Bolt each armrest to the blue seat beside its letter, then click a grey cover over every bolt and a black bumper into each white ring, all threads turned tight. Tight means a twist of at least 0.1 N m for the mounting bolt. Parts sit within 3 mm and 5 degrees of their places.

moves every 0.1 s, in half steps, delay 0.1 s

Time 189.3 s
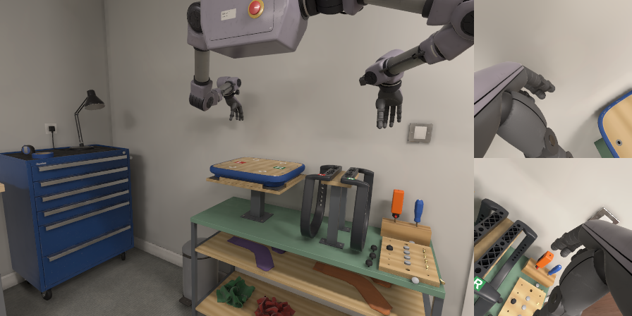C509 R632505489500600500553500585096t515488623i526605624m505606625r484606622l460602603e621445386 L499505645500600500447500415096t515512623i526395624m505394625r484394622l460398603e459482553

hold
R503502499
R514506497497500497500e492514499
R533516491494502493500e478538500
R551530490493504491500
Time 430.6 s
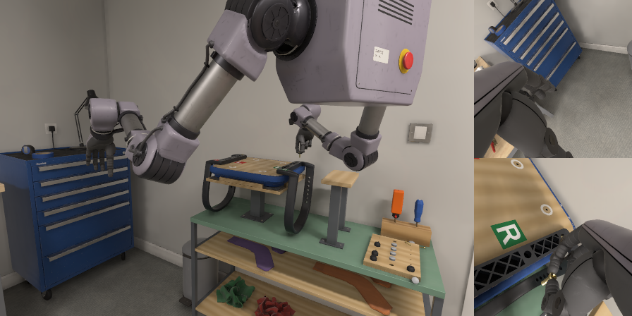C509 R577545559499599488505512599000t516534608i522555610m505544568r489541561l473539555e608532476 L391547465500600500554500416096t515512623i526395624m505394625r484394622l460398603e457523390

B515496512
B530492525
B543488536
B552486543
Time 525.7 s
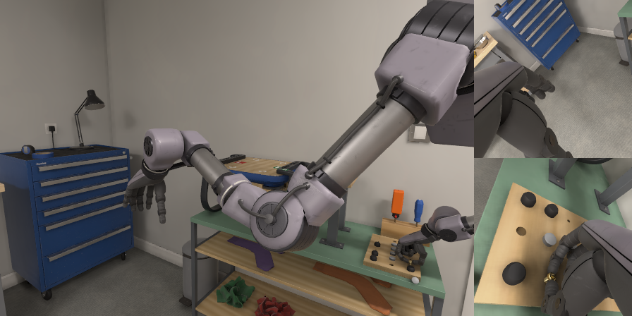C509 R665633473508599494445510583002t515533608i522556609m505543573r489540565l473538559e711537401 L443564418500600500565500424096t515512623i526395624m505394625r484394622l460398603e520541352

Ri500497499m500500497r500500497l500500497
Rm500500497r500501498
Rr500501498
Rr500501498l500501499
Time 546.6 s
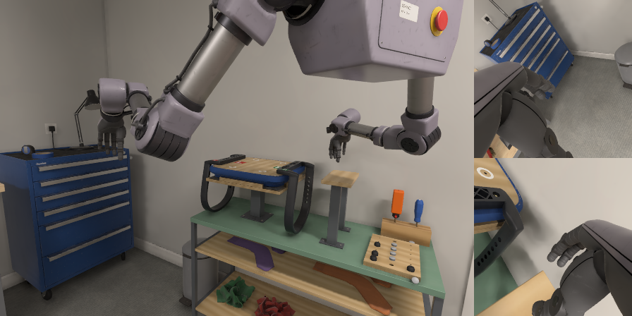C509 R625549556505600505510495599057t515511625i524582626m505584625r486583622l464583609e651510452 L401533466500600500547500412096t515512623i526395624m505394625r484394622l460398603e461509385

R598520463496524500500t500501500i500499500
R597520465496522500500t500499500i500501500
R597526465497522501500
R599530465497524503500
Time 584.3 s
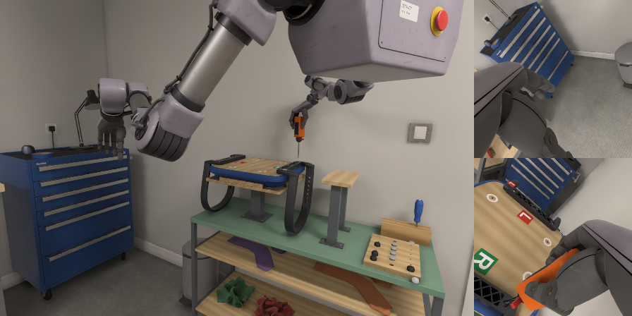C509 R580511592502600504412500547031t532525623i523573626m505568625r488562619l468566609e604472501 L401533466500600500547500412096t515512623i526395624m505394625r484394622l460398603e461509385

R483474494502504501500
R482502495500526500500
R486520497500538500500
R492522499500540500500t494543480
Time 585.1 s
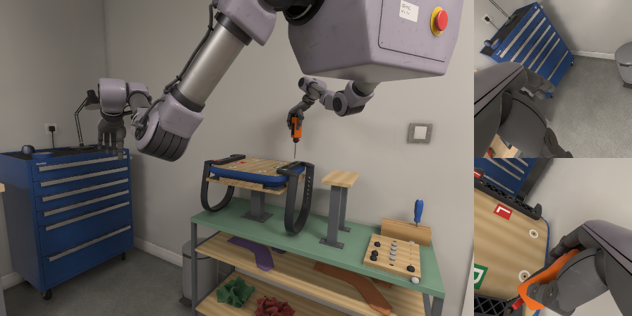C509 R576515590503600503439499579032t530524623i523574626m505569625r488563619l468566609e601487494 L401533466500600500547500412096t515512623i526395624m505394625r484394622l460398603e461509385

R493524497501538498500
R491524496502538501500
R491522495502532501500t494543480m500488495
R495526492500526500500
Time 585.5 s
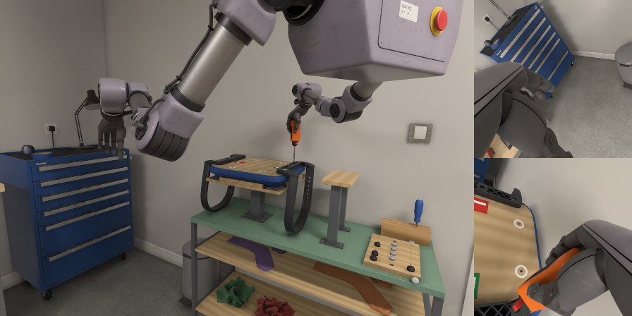C509 R574518590504600504462498592032t530524623i523574626m505569625r488563619l468566609e597492490 L401533466500600500547501412096t515512623i526395624m505394625r484394622l460398603e461509385

R499528491498516499500
hold
Rt493544479m500489496r500499501
hold
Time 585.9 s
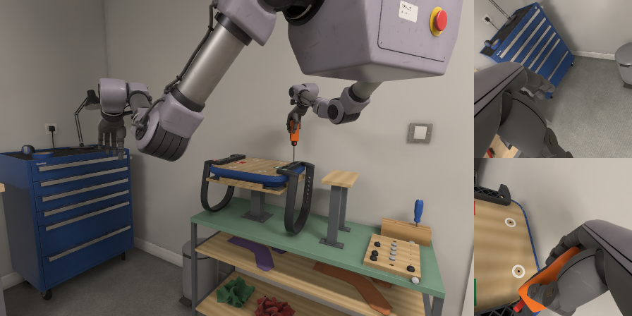C509 R574518590504600504469497595033t528524623i523574626m505570625r488564619l468566609e596493489 L401533466500600500547501412096t515512623i526395624m505394625r484394622l460398603e461509385

hold
R501526492 L500498496
R502518490e502498494 L500490496e500490500
R502502490e502482494 L499474497e500474500
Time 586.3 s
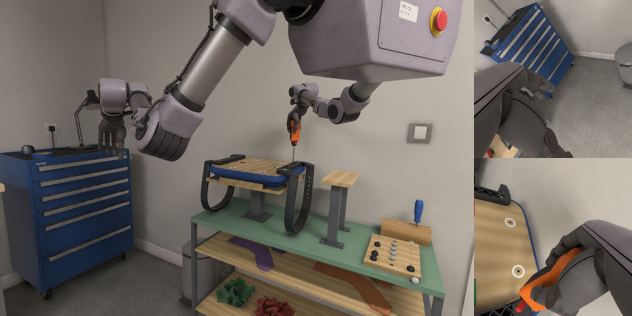C509 R574518590504600504469498595034t524524624i523574626m505571625r487568621l468566609e596492489 L401532466500600500547500412096t515512623i526395624m505394625r484394622l460398603e461509385

R503480493e502466494 L499458497e499460502
R501456498e500456500 L500448500e497454501
R501442503e499452502 L501446503e497454501
R501450503e499456502 L501454503e500456500
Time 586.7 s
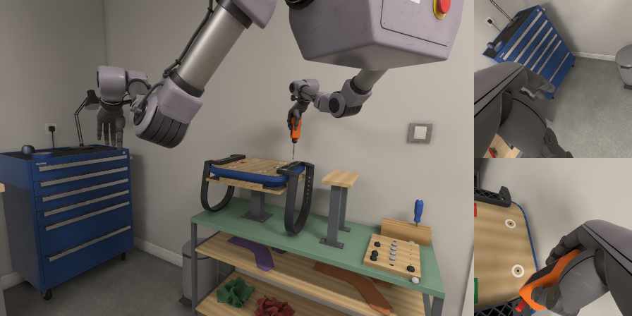C509 R574511589504600503469498595034t523524624i523574626m505572625r487568621l468566609e596484488 L401522466500600500547501412096t515512623i526395624m505394625r484394622l460398603e461500385

R500456500e500456500 L500458500e500456500
R499458502e498458499 L500460500e500458500
R499464502e499460497 L500466500e503460499
R500478500e499470497 L500482500e503470497
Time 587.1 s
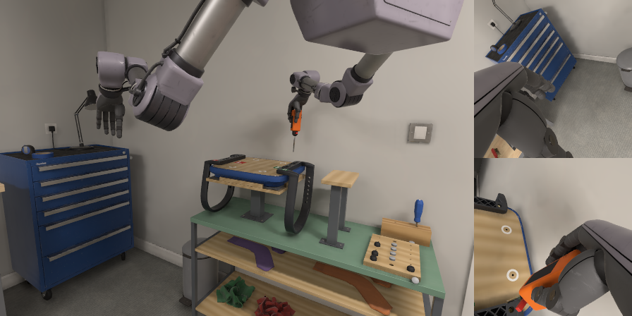C509 R574502589504600503469498595034t523524624i523574626m505572625r487568621l468566609e596475488 L401513466500600500547500412096t515512623i526395624m505394625r484394622l460398603e461491385

hold
hold
hold
hold
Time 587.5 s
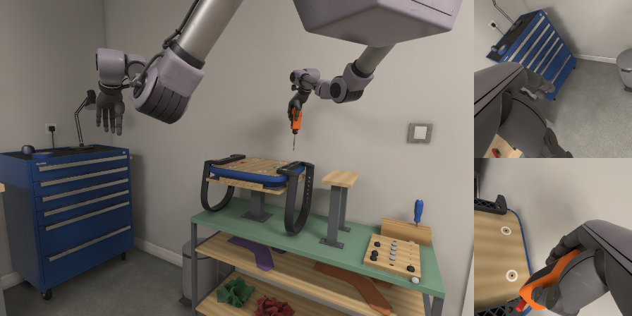C509 R574502589504600503469499595034t523524624i523574626m505572625r487568621l468566609e596474488 L401513466500600500547500412096t515512623i526395624m505394625r484394622l460398603e461489385

hold
B504501501
B513503503
B526505505
B538507508
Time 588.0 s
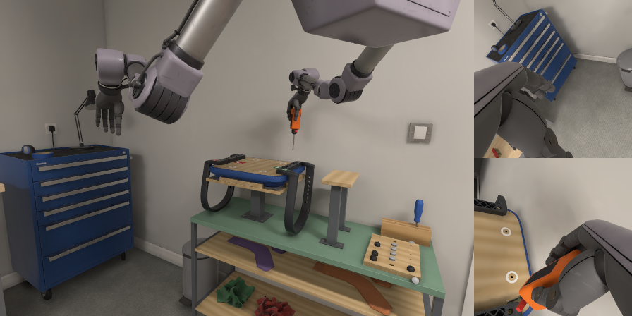C509 R571502591504600503468499595034t523524624i523574626m505572625r487568621l468566609e592474492 L398513467500600500548500412096t515512623i526395624m505394625r484394622l460398603e458489388

Rt500545479m500486495 B548509510
B555511512
B561512513
B565513514
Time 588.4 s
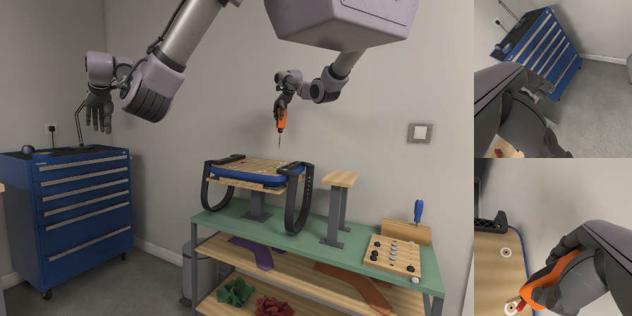C509 R551502608504600503465499594034t523524624i523574626m505571625r487568621l468566609e574474511 L382513478500600500551500414096t515512623i526395624m505394625r484394622l460398603e443489402

B566513513
B563513513
B558512512
Rt501545478 B551510511
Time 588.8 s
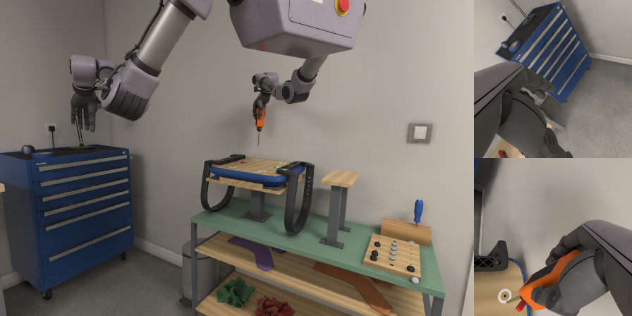C509 R524502628504600503461499592034t523524624i523574626m505571625r487568621l468566609e551474532 L361513493500600500554501416096t515512623i526395624m505394625r484394622l460398603e425489419

B542508509
B532506507
B520504504
B509502502
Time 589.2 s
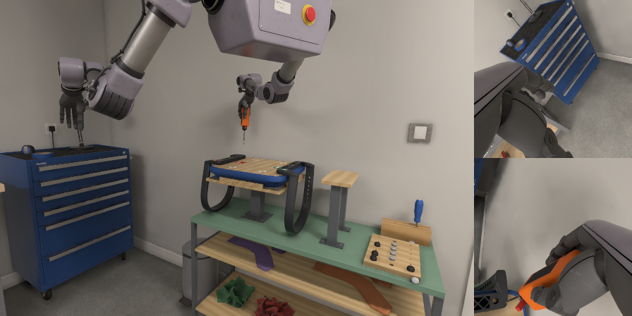C509 R507502640504600503459499591034t524524624i523574626m505571625r487568621l468566609e539474543 L347513501500600500556500417096t515512623i526395624m505394625r484394622l460398603e415489427

hold
hold
hold
L499498502
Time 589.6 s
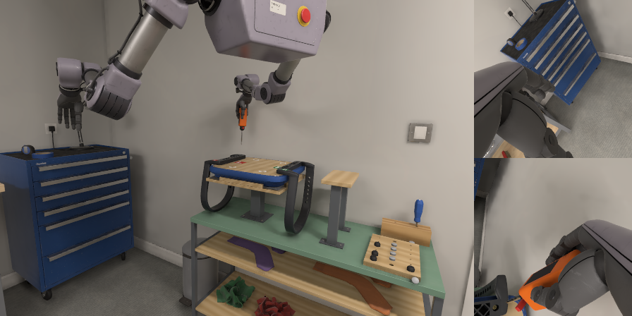C509 R506502641504600503459499591034t524524624i523574626m505571625r487568621l468566609e538474543 L347513501500600500556500417096t515512623i526395624m505394625r484394622l460398603e415489427

hold
hold
R500508500500498500500
R498522499500496500500
R500540500
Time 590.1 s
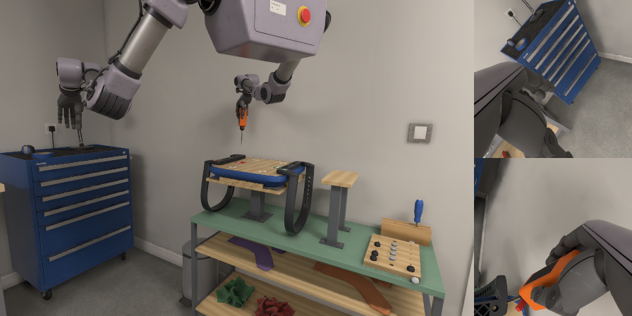C509 R506503641504600503458498591034t524524624i523574626m505571625r487568621l468566609e539474543 L346513501500600500556500417096t515512623i526395624m505394625r484394622l460398603e415489427

R499548502500500500500
R499544502500502500500
R499532504
R501516503502502501500
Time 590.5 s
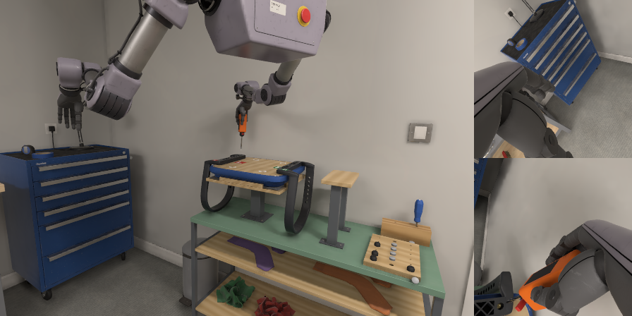C509 R506513641504600503458499591034t524524624i523574626m505571625r487568621l468566609e538476542 L346513501500600500556500417096t515512623i526395624m505394625r484394622l460398603e415489427

hold
R500498500
hold
hold
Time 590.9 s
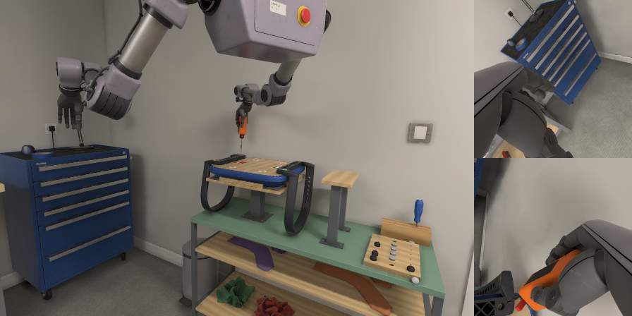C509 R506514641503600504459498591034t524524624i523574626m505571625r487568621l468566609e539476541 L346513501500600500556500417096t515512623i526395624m505394625r484394622l460398603e415489427

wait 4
R502498501
hold
hold
hold
R494502489502498494500
R487510478505496491500
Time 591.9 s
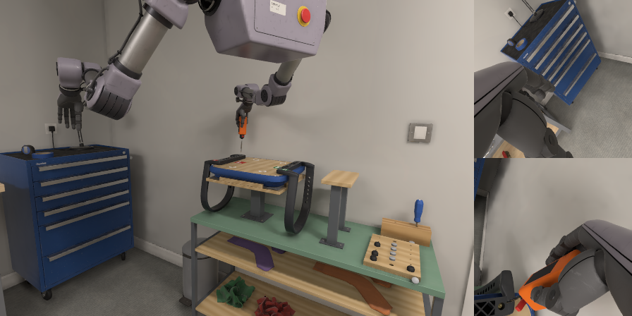C509 R506514641504600504459498591034t524524624i523574626m505571625r487568621l468566609e538477541 L346513501500600500556500417096t515512623i526395624m505394625r484394622l460398603e415489427

R486518480505496493500
R493518491
hold
R500500500
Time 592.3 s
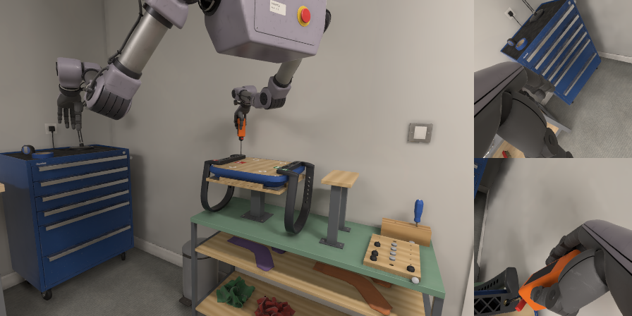C509 R504518638508599507457497590034t524524624i523574626m505571625r487568621l468566609e538480537 L346513501500600500556500417096t515512623i526395624m505394625r484394622l460398603e415489427

hold
hold
hold
R499504502
R501508503t502545478
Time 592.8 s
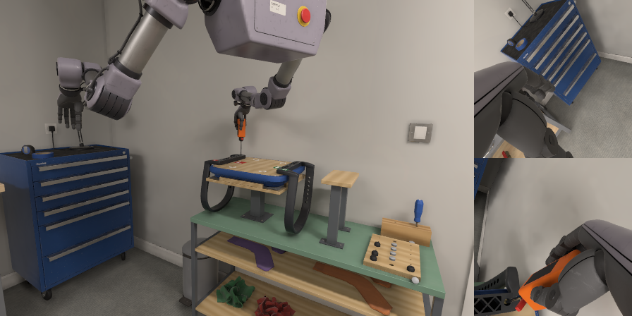C509 R504519638508599507457497590034t524524624i523574626m505571625r487568621l468566609e538480537 L346513501500600500556500417096t515512623i526395624m505394625r484394622l460398603e415489427

R502510501
R502510501
R500512500
R501516498
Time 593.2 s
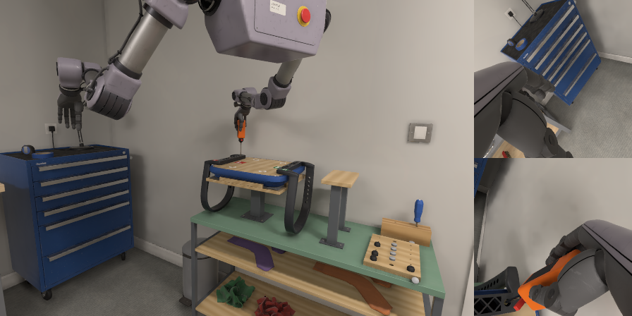C509 R504520639507599507457497590033t527524624i523574626m505571625r488566621l468566609e538480537 L346513501500600500556500417096t515512623i526395624m505394625r484394622l460398603e415489427

hold
Rt498544479r500496499
R502514494500502500500
hold
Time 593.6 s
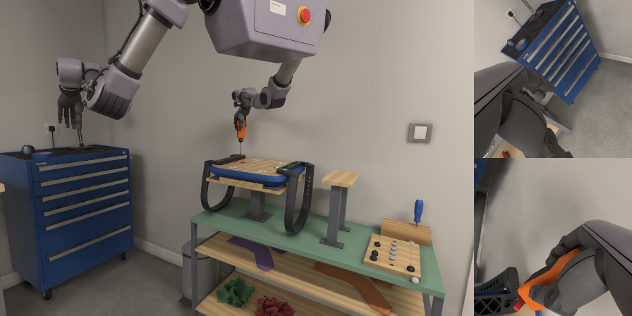C509 R504520639507599507457496590033t527524624i523574626m505571625r488566621l468566609e538480537 L346513501500600500556500417096t515512623i526395624m505394625r484394622l460398603e415489427

hold
hold
hold
R503514497t497544479
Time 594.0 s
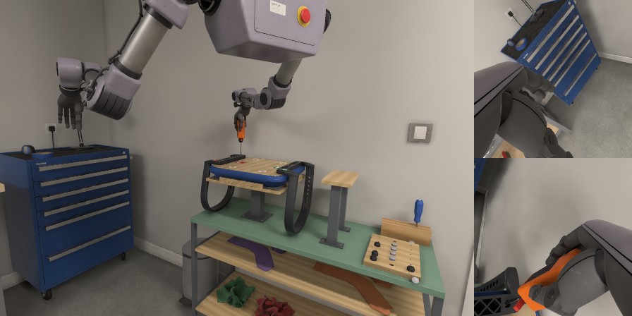C509 R504520639507599507457496590033t527524624i523574626m505571625r488566621l468566609e538480537 L346513501500600500556500417096t515512623i526395624m505394625r484394622l460398603e415489427

hold
hold
hold
R501514496498502499500
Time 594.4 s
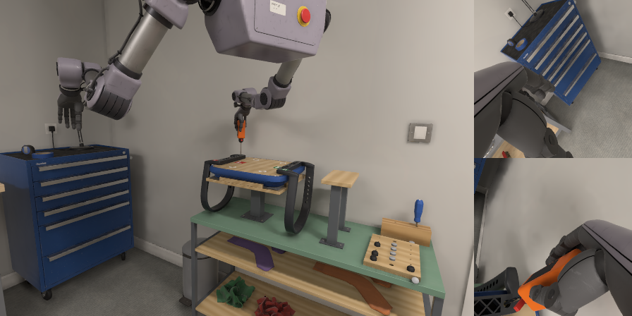C509 R504520639507600507457496590033t526524624i523574626m505571625r487566621l468566609e538480537 L346513501500600500556500417096t515512623i526395624m505394625r484394622l460398603e415489427

hold
hold
hold
Rt497544479
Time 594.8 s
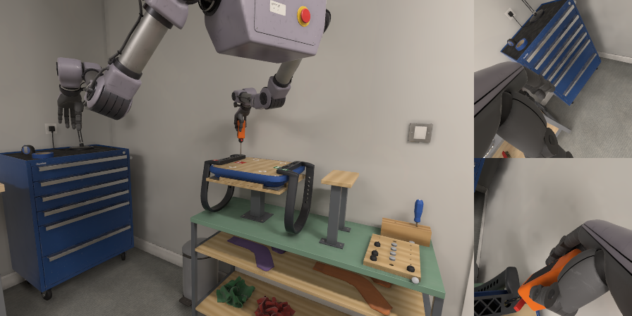C509 R504520639507600507458497591033t526524624i523574626m505571625r487566621l468566609e537480538 L346513501500600500556500417096t515512623i526395624m505394625r484394622l460398603e415489427

hold
R502514494501502498500
hold
hold
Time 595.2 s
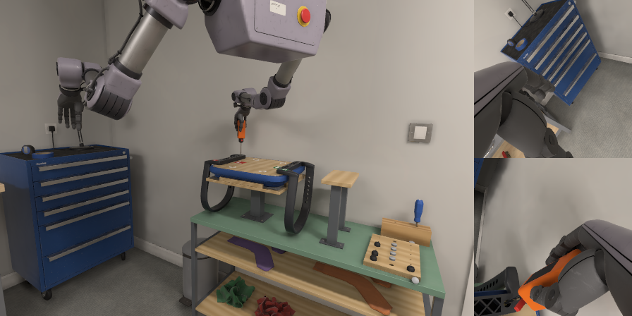C509 R504521639507599507459496591034t525524624i523574626m505571625r487567621l468566609e537480537 L346513501500600500556500417096t515512623i526395624m505394625r484394622l460398603e415489427

hold
hold
R501514496
hold
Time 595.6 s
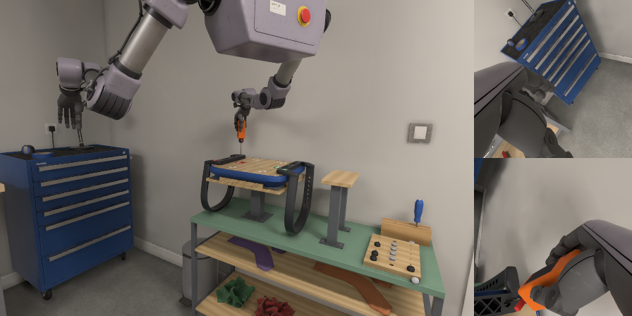C509 R504521639507599507459496591034t525524624i523574626m505571625r487567621l468566609e537480537 L346513501500600500556500417096t515512623i526395624m505394625r484394622l460398603e415489427

hold
hold
hold
R501514496500502500500
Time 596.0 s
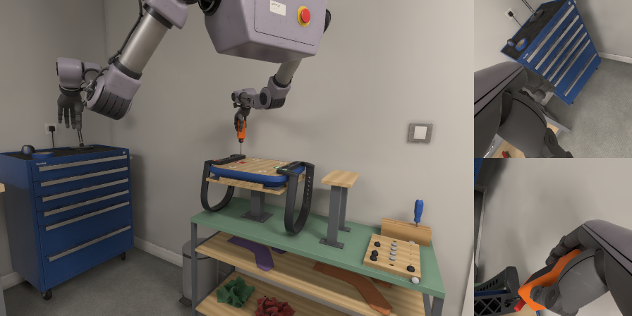C509 R504521639507599507459497591034t525524624i523574626m505571625r487567621l468566609e537480537 L346513501500600500556500417096t515512623i526395624m505394625r484394622l460398603e415489427

hold
hold
R502514494
Rt497544479
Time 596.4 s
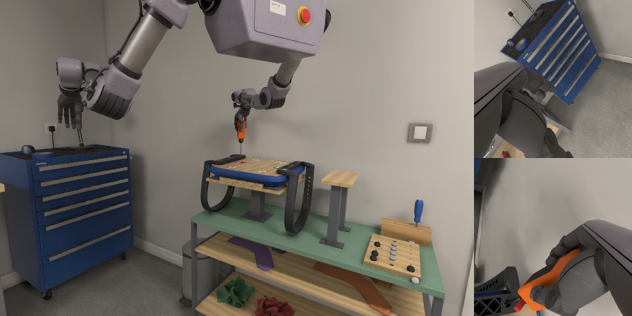C509 R504521639507600507460496591034t525524624i523574626m505571625r487567621l468566609e537480537 L346513501500600500556500417096t515512623i526395624m505394625r484394622l460398603e415489427

hold
hold
R501514496
hold
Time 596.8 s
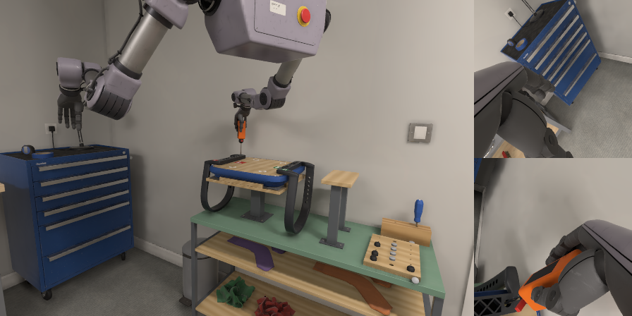C509 R504521639507599507460496591034t523524624i523574626m505571626r487568621l468566609e537480537 L346513501500600500556500417096t515512623i526395624m505394625r484394622l460398603e415489427

R501514496498502499500
hold
hold
hold
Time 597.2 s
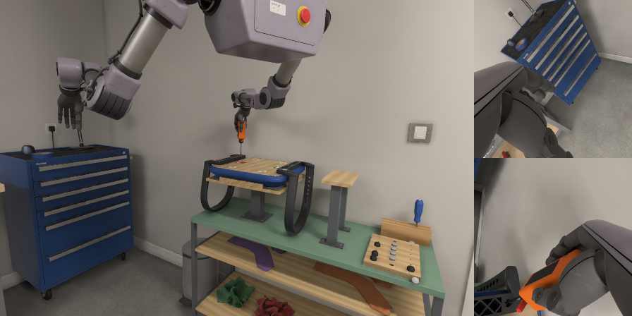C509 R504521639507600507460497592035t520523624i523573626m505572626r487570621l468566609e537480537 L346513501500600500556500417096t515512623i526395624m505394625r484394622l460398603e415489427

Rt502545478i498471490
R502514494
Rt508547478i498474492
R500498500500500500500t512548478i498477493m500486495r501490497
